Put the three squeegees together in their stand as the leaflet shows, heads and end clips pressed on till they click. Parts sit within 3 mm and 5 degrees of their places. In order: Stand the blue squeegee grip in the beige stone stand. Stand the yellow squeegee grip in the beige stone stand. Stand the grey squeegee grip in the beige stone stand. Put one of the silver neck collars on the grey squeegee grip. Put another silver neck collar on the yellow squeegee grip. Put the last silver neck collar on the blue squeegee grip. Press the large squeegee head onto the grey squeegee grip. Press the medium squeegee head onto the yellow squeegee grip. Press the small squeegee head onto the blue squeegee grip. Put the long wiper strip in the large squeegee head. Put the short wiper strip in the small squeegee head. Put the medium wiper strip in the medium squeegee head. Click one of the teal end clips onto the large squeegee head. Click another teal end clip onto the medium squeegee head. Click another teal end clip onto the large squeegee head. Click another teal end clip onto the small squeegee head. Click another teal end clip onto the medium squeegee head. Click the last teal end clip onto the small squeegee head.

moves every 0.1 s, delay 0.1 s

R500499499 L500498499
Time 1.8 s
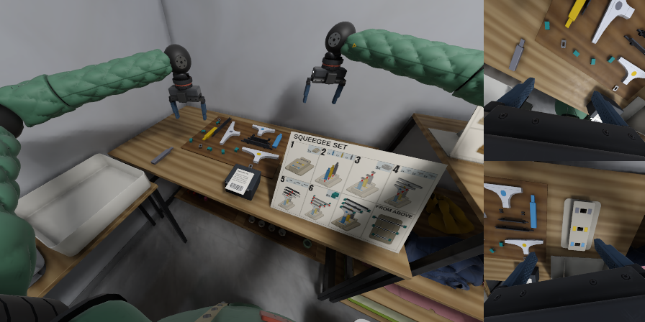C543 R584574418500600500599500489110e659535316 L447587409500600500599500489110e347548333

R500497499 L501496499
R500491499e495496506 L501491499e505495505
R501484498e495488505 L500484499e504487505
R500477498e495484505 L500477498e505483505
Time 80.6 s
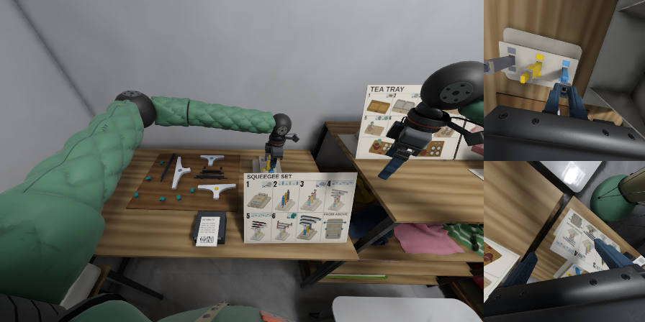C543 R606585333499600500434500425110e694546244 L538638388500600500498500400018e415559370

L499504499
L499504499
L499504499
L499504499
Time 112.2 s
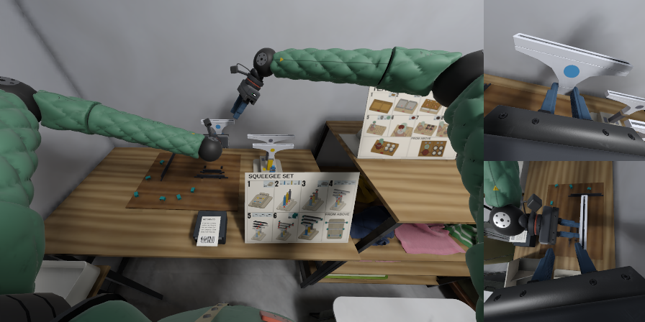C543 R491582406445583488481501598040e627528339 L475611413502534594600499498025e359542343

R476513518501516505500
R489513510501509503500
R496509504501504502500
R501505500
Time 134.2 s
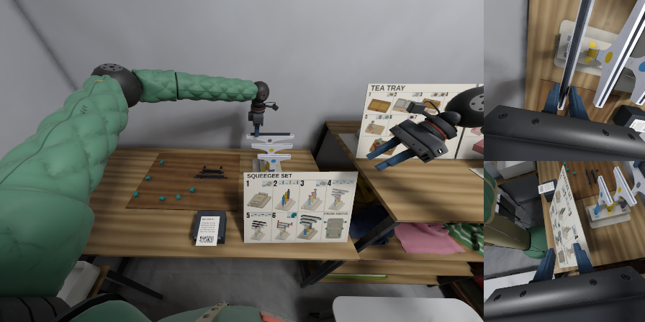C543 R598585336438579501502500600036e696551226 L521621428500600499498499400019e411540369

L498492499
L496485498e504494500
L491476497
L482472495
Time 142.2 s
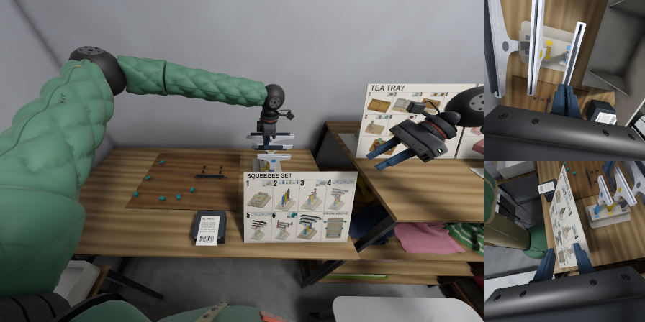C543 R598585336438579501502500600036e696551227 L529612389499600500498500400003e405531366

L508510496
L502506498
L499502499
hold
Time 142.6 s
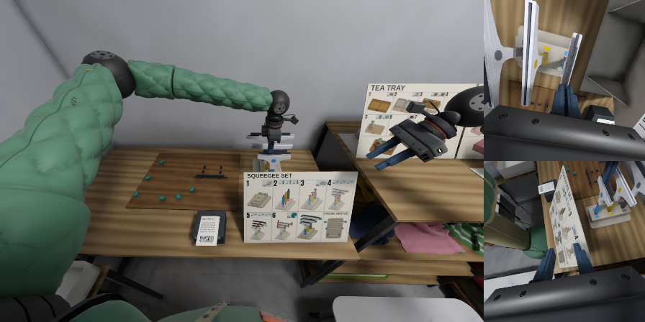C543 R598585336438579501502500600036e696551227 L533617388500600500498500400003e410533368

hold
hold
hold
L498500499500501499500
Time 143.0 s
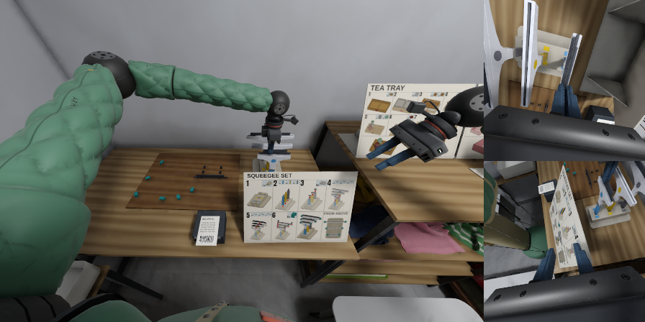C543 R598585336438579501502500600036e696551227 L533617388500600500498500400003e410533368

L498501499500501497500
L498502499
L498502499
L499503498
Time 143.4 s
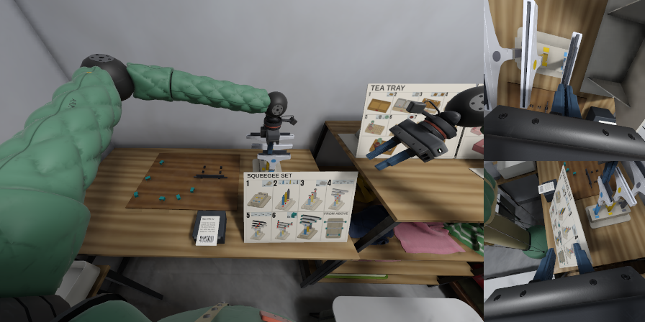C543 R598585336438579501502500600036e696551227 L532618388503600500497500400003e409535368

L500503498
L499503499
L499502499
L499503499500500501500
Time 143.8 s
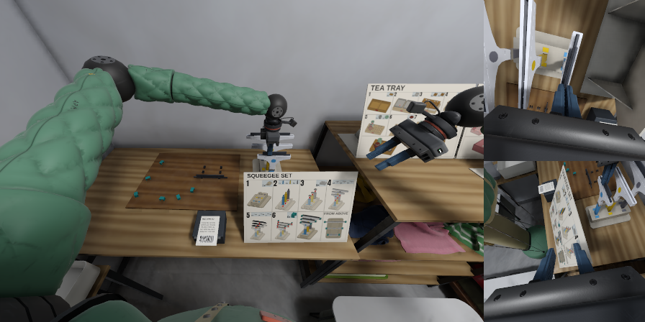C543 R598585336438579501502500600036e696551227 L532620388503600500497500400003e409536368

L499503499500500503500
hold
hold
hold
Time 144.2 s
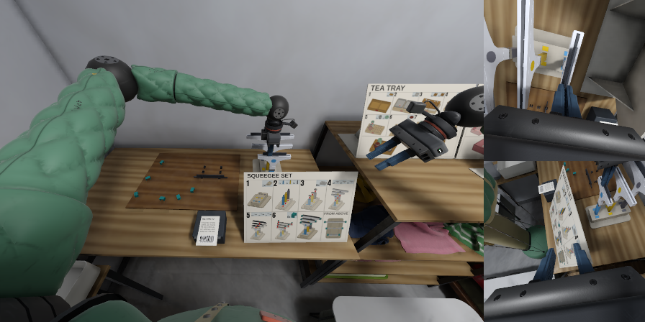C543 R598585336438579501502500600036e696551227 L532621388500600500497500400003e411536368

hold
L498500499500500500516
hold
hold
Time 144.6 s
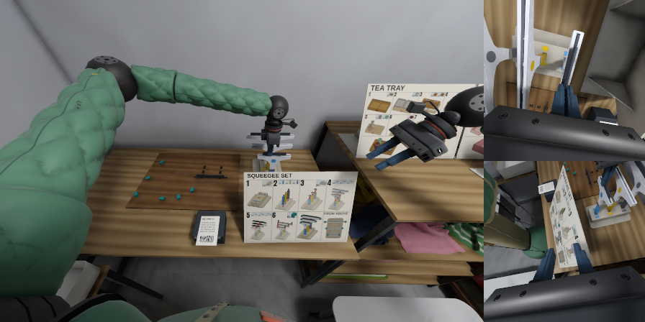C543 R598585336438579501502500600036e696551227 L532621388500600500497500400003e410536368

hold
L499496499
L499492499
L495486500e502496500
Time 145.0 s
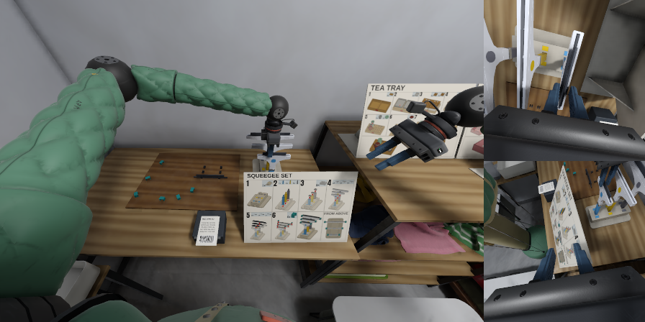C543 R598585336438579501502500600036e696551227 L532620388500600500497500400019e410536368

L488480501e493491497
L477477502e483490494
L465479504e472493491
L453486507e465499489
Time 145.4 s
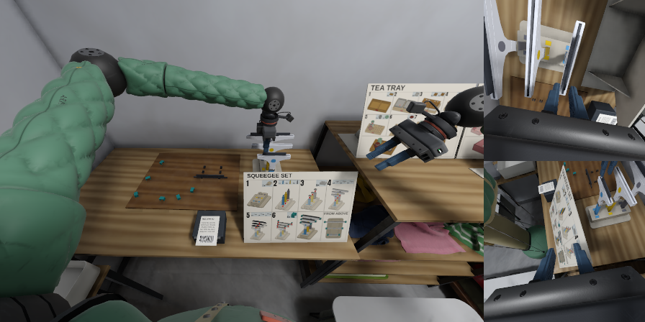C543 R598585336438579501502500600036e696551227 L525613389500600500497500400019e405532366

L444498508e457506486
L440509508e455511484
L437517509e455514482
L439522509e457514481
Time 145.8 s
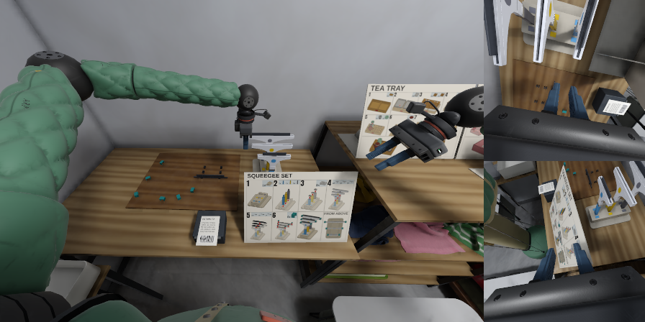C543 R598585336438579501502500600036e696551227 L502614393500600500497500400019e386532359

L442526508e463517482
L445529507e465520482
L444534507e468522482
L448537507e472521483
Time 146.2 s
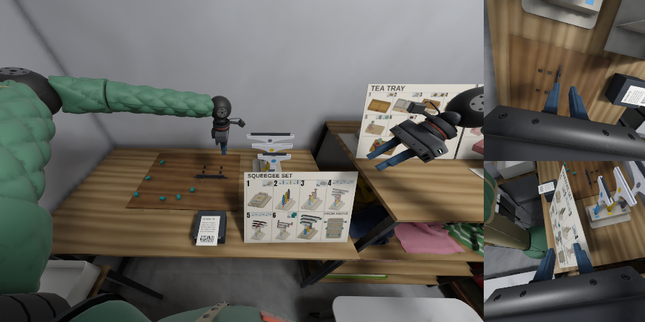C543 R599585336438579501502500600036e697551227 L478626397500600500497500400019e367539350

L451541507e477522485
L457545506501501500500e482523488
L465548505e488523492
L474547503e495523497
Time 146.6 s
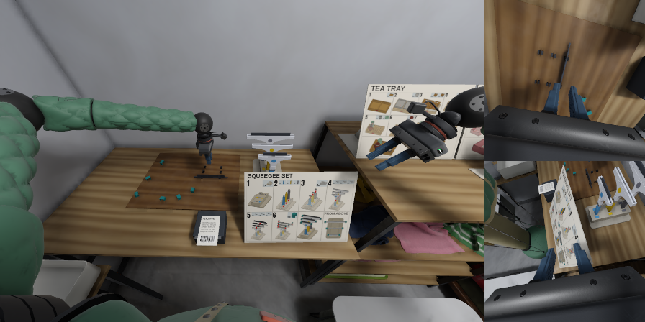C543 R599585336438579501502500600036e697552227 L459645400500600500496500400019e355548342

L481543502e500522501
L489531501e505517504
L494520499500500500500e506511505
L497510499
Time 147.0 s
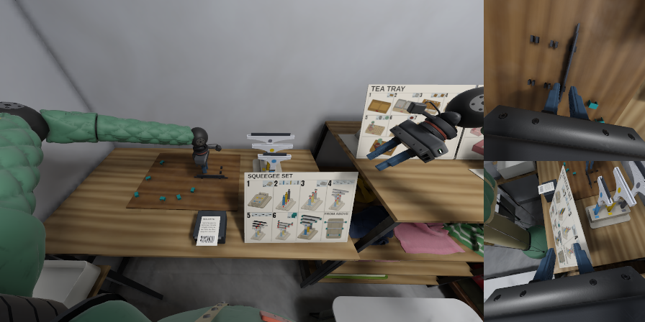C543 R599585336438579501502500600036e697551227 L452661401500600500496500400019e353555340

L499503499
hold
hold
L499501499
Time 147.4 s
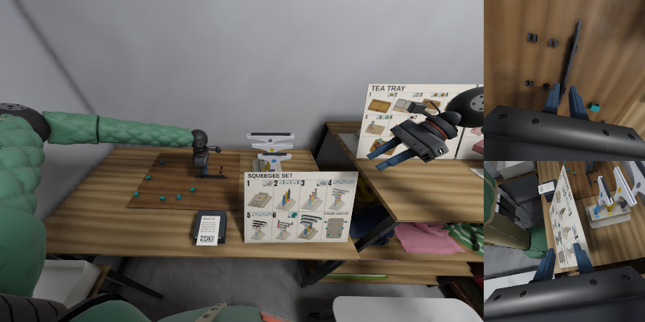C543 R599585336438579501502500600036e697551227 L452663401500600500496500400019e353556341

L499504499
L499507499
L499510499
L499512499
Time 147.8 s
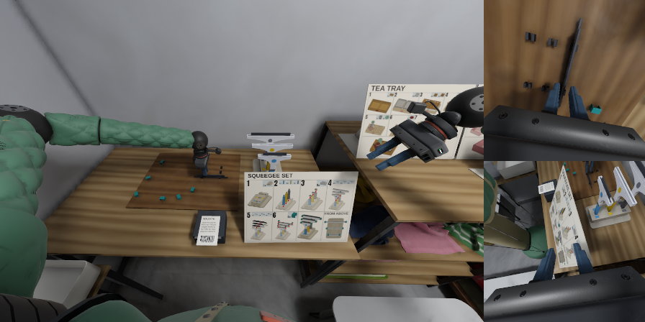C543 R599585336438579501502500600036e697551227 L452666401500600500496500400019e353557341

L498511499
L498509499
L499505499
L499502499
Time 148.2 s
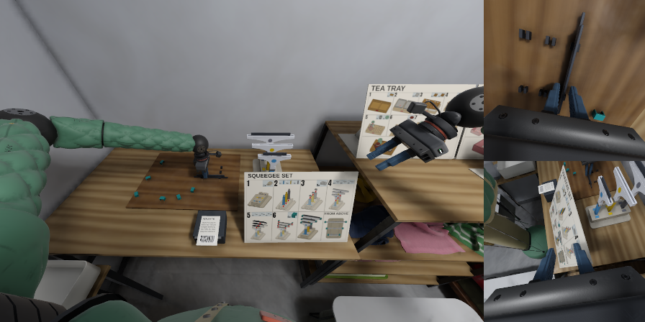C543 R599585336438579501502500600036e697551227 L452671401500600500496500400019e354560341

hold
hold
hold
L499498500500500500481
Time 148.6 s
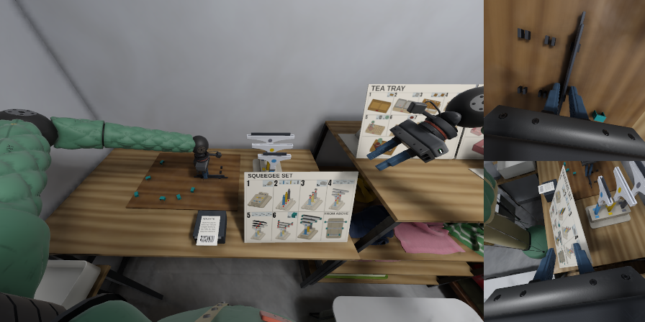C543 R599585336438579501502500600036e697551227 L452671401500600500496500400019e354560341

hold
L499499499
hold
hold
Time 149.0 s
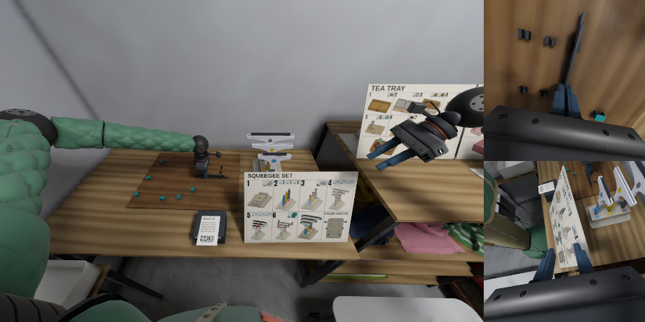C543 R599585336438579501502500600036e697551227 L451671401500600500496500400003e354560341

hold
L499498499
L499496499
L499494499
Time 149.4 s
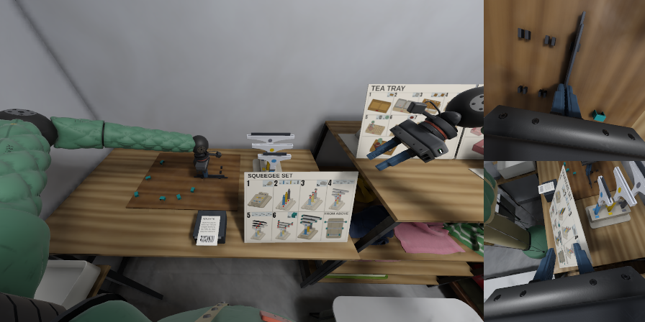C543 R599585336438579501502500600036e697551227 L451671401500600500496500400003e354560341

L499492499
L499489499e502495502
L500484500e503491503
L500486499e502494502
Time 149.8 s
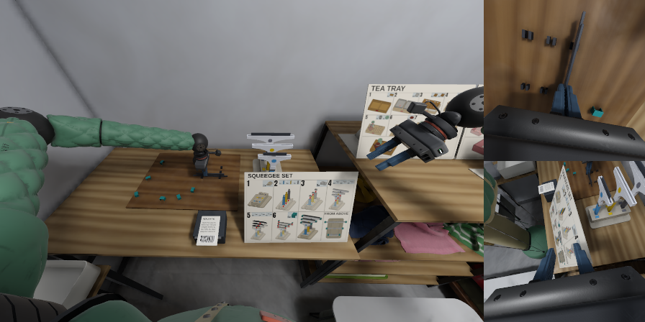C543 R599585336438579501502500600036e697551227 L451667401500600500496500400003e353559341

hold
L499497499
hold
hold
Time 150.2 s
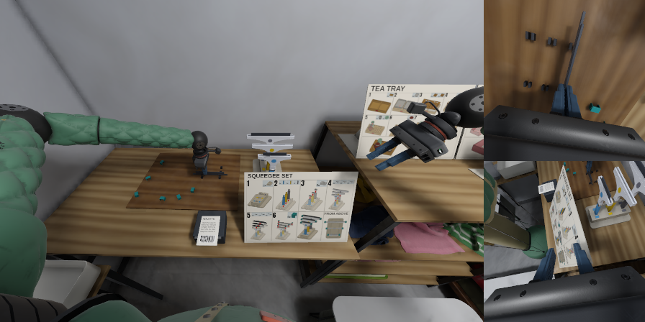C543 R599585336438579501502500600036e697551227 L451665401500600500496500400003e353557341

L500492499
L501484499
L503471500
L507459500
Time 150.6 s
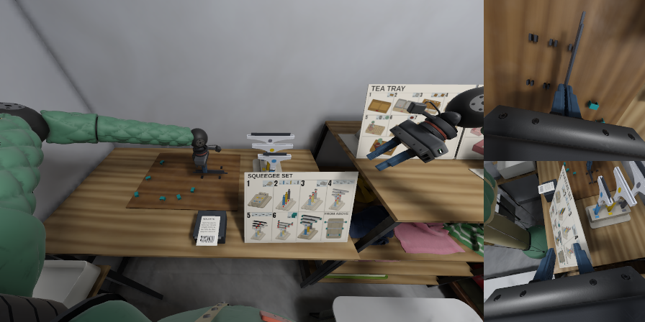C543 R599585336438579501502500600036e697551227 L452660401500600500496500400003e353556340

L514447501e508479506
L521440501500499500500e511474508
L529441502e518475513
L537444503e527478519
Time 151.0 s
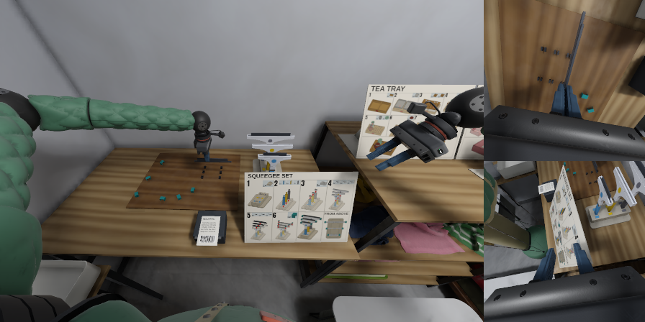C543 R599585336438579501502500600036e697551227 L460638402500600501497501400003e354546341

L544450504e533480523
L549456504e538483525
L553462504e545483527
L557466504e549484527
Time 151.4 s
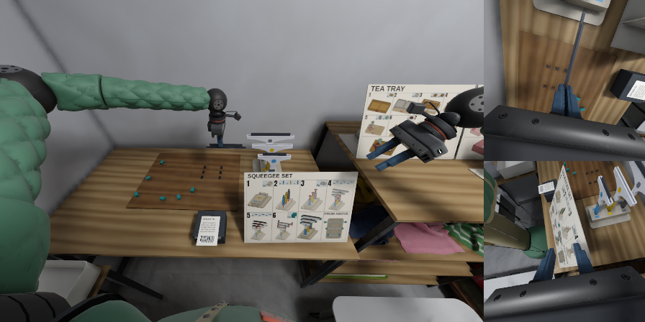C543 R599585336438579501502500600036e697551227 L479618404500600500497500400003e365537349

L560472505e553488527
L563478505e558493527
L565486505e561497526
L562495505500499499500e560502523
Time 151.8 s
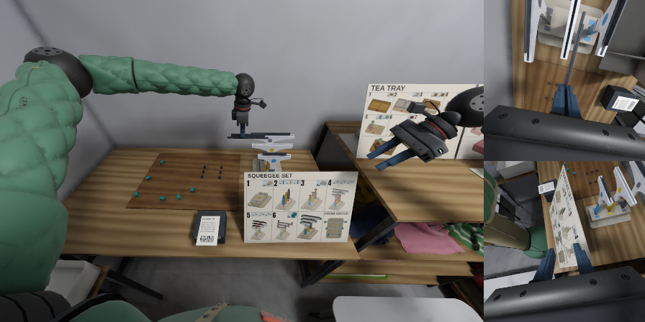C543 R598585336438579501502500600036e696551227 L506607406499600500497500400003e386530359

L555506504e556508520
L547515503e551514517
L532520502e538515512
L519520501
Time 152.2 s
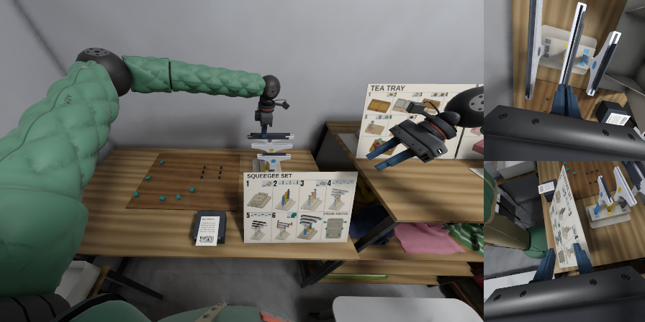C543 R598585336438579501502500600036e696551227 L529611408500600499498499400003e408531367

L507514500
L502508499
L499502499
hold
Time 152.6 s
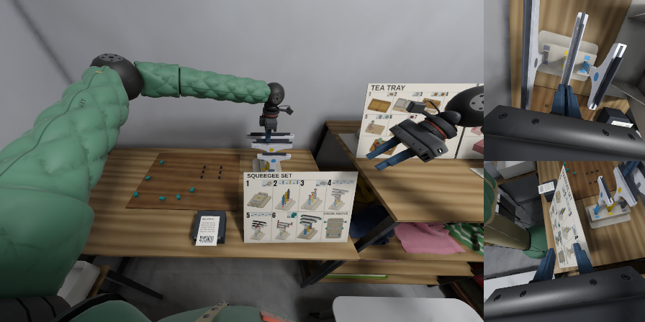C543 R598585336438579501502500600036e696551227 L532616408500600500498500400003e414535369

hold
hold
hold
L498500499
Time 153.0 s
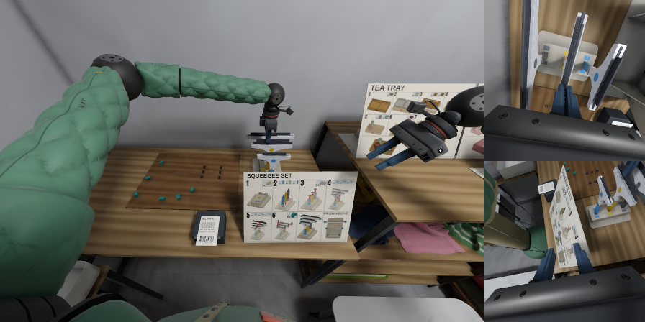C543 R598585336438579501502500600036e696551227 L532617408500600500498500400003e414535369

L498501499500500499500
L498502499
L498503498500500499500
L499505498
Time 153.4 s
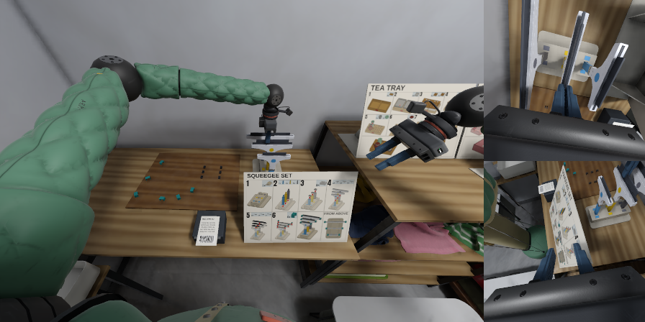C543 R598585336438579501502500600036e696551227 L532618408501600500498500400003e413536369

L499505499
L499504499
L499503499500500501500
L499502499500500502500
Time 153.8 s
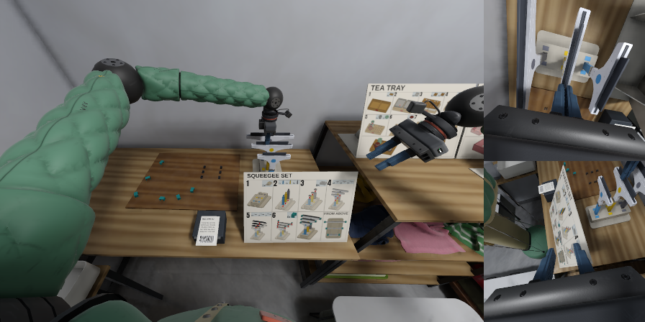C543 R598585336438579501502500600036e696551227 L532621408501600500498500400003e413538369

hold
hold
L499499499
hold
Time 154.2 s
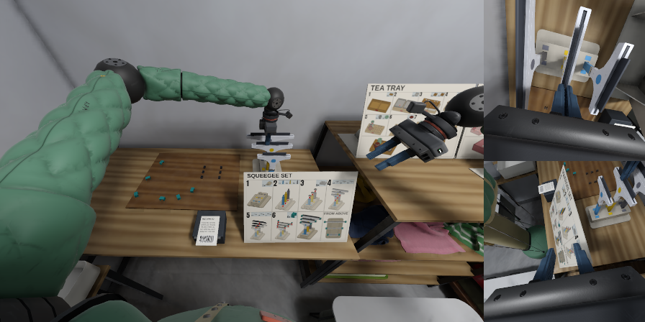C543 R598585336438579501502500600036e696551227 L532621408500600500498500400003e414537369

hold
hold
hold
L499498499
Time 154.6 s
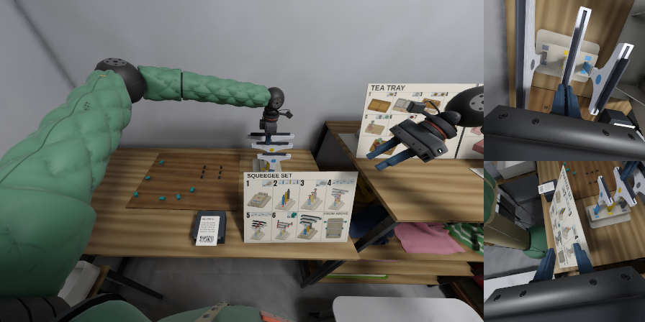C543 R598585336438579501502500600036e696551227 L532621408500600500498500400003e415537369

hold
hold
hold
L499498499500500500535
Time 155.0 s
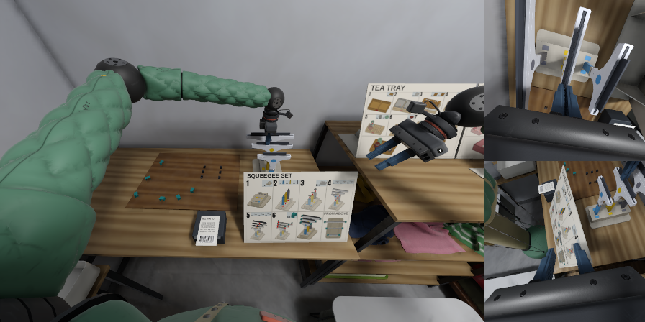C543 R598585336438579501502500600036e696551227 L532621408500600499498499400003e415537369

hold
hold
hold
L498499499
